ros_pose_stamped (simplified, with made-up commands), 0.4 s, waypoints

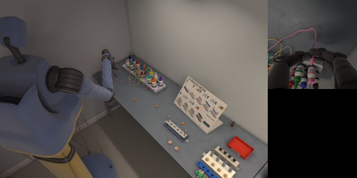R 935 -128 116, 22 -17 -96, 55 83 -2, 0, tips 0 -12 159, 15 0 156, -15 16 162. Base. Camera -585 -845 1402, 67 24 -70, 23 -97 -10
pose: {position: {x: 0.9355, y: -0.1276, z: 0.1157}, orientation: {x: 0.284, y: 0.948, z: -0.050, w: 0.133}}
gripper: {position: 0.0000}
thumb: {thumb_x: 0.0000, thumb_y: -0.0116, thumb_z: 0.1588}
index: {index_x: 0.0152, index_y: -0.0002, index_z: 0.1556}
middle: {middle_x: -0.0152, middle_y: 0.0157, middle_z: 0.1622}
base: {forward: 0.0000, left: 0.0000, turn_left: 0.000}

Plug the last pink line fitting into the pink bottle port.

pose: {position: {x: 0.9575, y: -0.1406, z: 0.1475}, orientation: {x: 0.460, y: 0.862, z: -0.036, w: 0.210}}
thumb: {thumb_x: 0.0000, thumb_y: 0.0094, thumb_z: 0.1429}
index: {index_x: 0.0152, index_y: -0.0091, index_z: 0.1496}
middle: {middle_x: -0.0152, middle_y: -0.0093, middle_z: 0.1481}
